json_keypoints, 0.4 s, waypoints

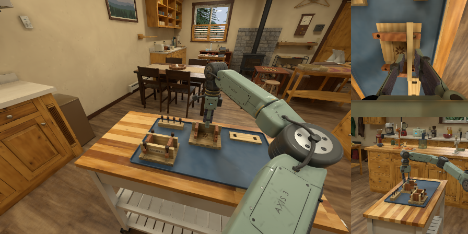R 785 -32 997, -5 0 -100, 100 -5 -5, 24. Base. Camera 243 18 1370, 82 17 -55, 20 -98 0
{"arm": {"points": [790.9, -31.8, 1117.2, 763.5, -30.8, 998.4, 807.1, -32.9, 996.3]}, "base": [0.0, 0.0, 0.000]}

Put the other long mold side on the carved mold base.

{"arm": {"points": [791.7, -89.9, 1151.2, 745.5, -87.6, 1032.7, 830.1, -91.5, 1029.9]}}
